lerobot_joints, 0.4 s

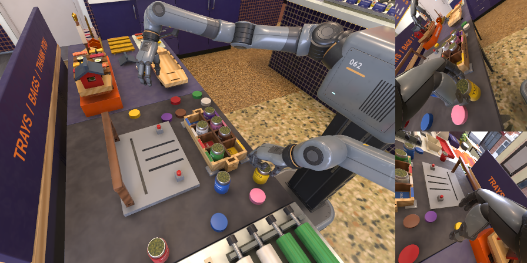R joints 57 64 -21 50 92 -86 -52, 654 -501 190, 0 1 -100, 72 70 1, 69, tips 17 4 124, 27 89 125, 6 89 124, -13 40 67. L joints 76 65 -89 133 64 -37 22, 436 -3 72, 1 0 -100, -33 95 0, 40, tips 16 -16 124, 26 -73 125, 6 -72 124, -13 -40 64. Torso joints 642. Base. Camera 791 221 620, -30 -62 -73, -90 43 1
{"right_j1.pos": 56.9, "right_j2.pos": 63.8, "right_j3.pos": -21.1, "right_j4.pos": 49.8, "right_j5.pos": 91.7, "right_j6.pos": -86.0, "right_j7.pos": -52.0, "right_grip.pos": 71, "right_thumb_x.pos": 16.7, "right_thumb_y.pos": 4.0, "right_thumb_z.pos": 123.7, "right_index_x.pos": 27.4, "right_index_y.pos": 88.8, "right_index_z.pos": 124.9, "right_middle_x.pos": 5.6, "right_middle_y.pos": 89.2, "right_middle_z.pos": 124.4, "right_ring_x.pos": -13.1, "right_ring_y.pos": 40.2, "right_ring_z.pos": 66.5, "left_j1.pos": 76.0, "left_j2.pos": 65.2, "left_j3.pos": -88.6, "left_j4.pos": 133.3, "left_j5.pos": 64.1, "left_j6.pos": -37.4, "left_j7.pos": 22.4, "left_grip.pos": 42, "left_thumb_x.pos": 16.4, "left_thumb_y.pos": -16.3, "left_thumb_z.pos": 123.8, "left_index_x.pos": 25.9, "left_index_y.pos": -73.2, "left_index_z.pos": 124.8, "left_middle_x.pos": 5.6, "left_middle_y.pos": -72.2, "left_middle_z.pos": 124.2, "left_ring_x.pos": -13.2, "left_ring_y.pos": -40.1, "left_ring_z.pos": 64.0, "t1.pos": 642.1, "forward.pos": 0.0, "left.pos": 0.0, "turn_left.pos": 0.0}

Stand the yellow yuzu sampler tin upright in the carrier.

{"right_j1.pos": 56.6, "right_j2.pos": 63.8, "right_j3.pos": -21.0, "right_j4.pos": 49.9, "right_j5.pos": 91.8, "right_j6.pos": -85.9, "right_j7.pos": -52.1, "right_grip.pos": 72, "right_thumb_x.pos": 16.8, "right_thumb_y.pos": 4.0, "right_thumb_z.pos": 123.6, "right_index_x.pos": 27.3, "right_index_y.pos": 89.2, "right_index_z.pos": 124.8, "right_middle_x.pos": 5.6, "right_middle_y.pos": 89.4, "right_middle_z.pos": 124.5, "right_ring_x.pos": -13.1, "right_ring_y.pos": 40.2, "right_ring_z.pos": 66.6, "left_j1.pos": 79.3, "left_j2.pos": 65.2, "left_j3.pos": -88.0, "left_j4.pos": 133.7, "left_j5.pos": 67.7, "left_j6.pos": -38.3, "left_j7.pos": 22.8, "left_grip.pos": 26, "left_thumb_x.pos": 16.8, "left_thumb_y.pos": -23.7, "left_thumb_z.pos": 122.7, "left_index_x.pos": 26.0, "left_index_y.pos": -69.7, "left_index_z.pos": 124.4, "left_middle_x.pos": 5.6, "left_middle_y.pos": -69.5, "left_middle_z.pos": 123.8, "left_ring_x.pos": -13.2, "left_ring_y.pos": -41.1, "left_ring_z.pos": 63.1, "t1.pos": 644.2, "forward.pos": 0.0, "left.pos": 0.0, "turn_left.pos": 0.0}
